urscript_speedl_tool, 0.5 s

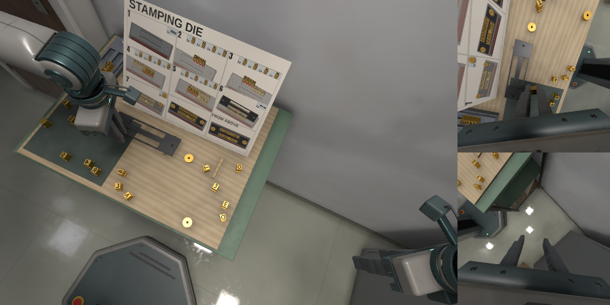R 344 512 -33, -1 100 1, 98 0 18, 50. L -219 610 260, 0 100 -6, -3 -6 -100, 15. Base. Camera 717, 10 94 34, 99 -10 0

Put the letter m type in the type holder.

speedl(in_tool([0.000, 0.000, 0.000, 0.00, 0.00, 0.00]), a=5) # right
rq_move(155) # right
speedl(in_tool([-0.095, -0.276, -0.013, -0.06, 0.08, -1.13]), a=5) # left
rq_move(255) # left
set_base([0.000, 0.000, 0.000])
